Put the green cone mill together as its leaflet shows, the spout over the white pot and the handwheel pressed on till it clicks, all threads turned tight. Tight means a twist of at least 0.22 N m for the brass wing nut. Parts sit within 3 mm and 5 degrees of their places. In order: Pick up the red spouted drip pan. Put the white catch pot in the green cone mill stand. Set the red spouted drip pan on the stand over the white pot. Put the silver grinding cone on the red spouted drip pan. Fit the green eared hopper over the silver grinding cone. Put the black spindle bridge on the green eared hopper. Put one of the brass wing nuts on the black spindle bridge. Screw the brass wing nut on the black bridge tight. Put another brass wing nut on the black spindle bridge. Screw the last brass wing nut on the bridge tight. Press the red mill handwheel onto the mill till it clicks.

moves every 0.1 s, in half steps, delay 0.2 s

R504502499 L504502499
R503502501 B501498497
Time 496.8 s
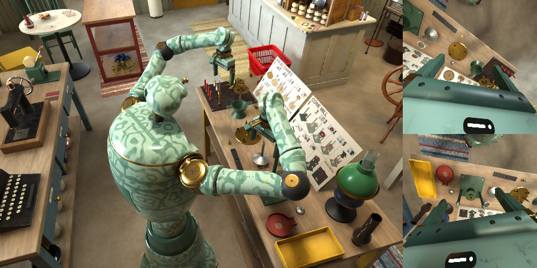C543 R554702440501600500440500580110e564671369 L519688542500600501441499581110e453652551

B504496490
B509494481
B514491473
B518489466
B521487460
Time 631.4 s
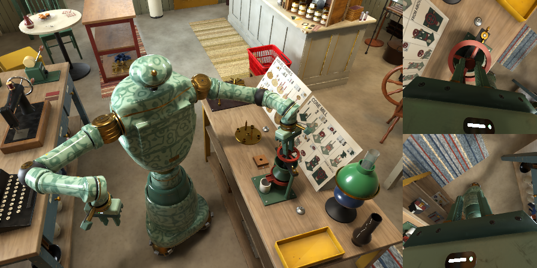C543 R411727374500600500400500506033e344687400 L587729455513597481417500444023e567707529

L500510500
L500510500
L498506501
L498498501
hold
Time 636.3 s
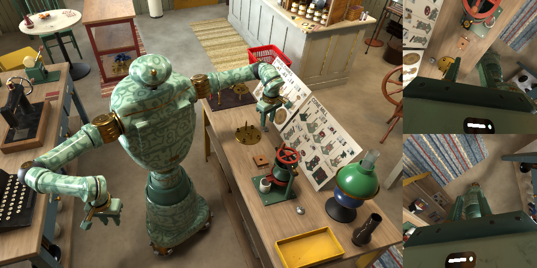C543 R411727374500600500400500506033e344687400 L565710485502600499417501444042e566682552

hold
hold
hold
hold
hold
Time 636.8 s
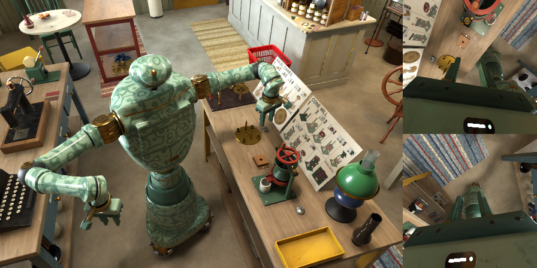C543 R411727374500600500400500506033e344687400 L565710485501600500417501444042e566682552

hold
hold
hold
hold
hold
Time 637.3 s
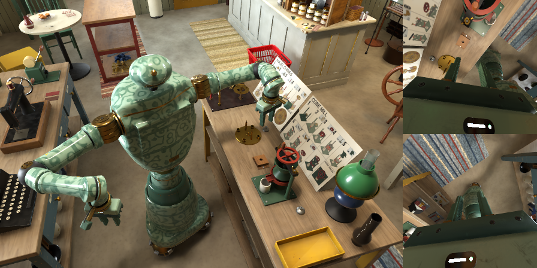C543 R411727374500600500400500506033e344687400 L565710485501600500417501444042e566682552

hold
hold
hold
hold
hold
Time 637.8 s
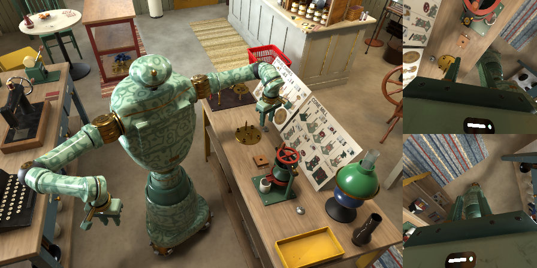C543 R411727374500600500400500506033e344687400 L565710485501600500417501444042e566682552

done
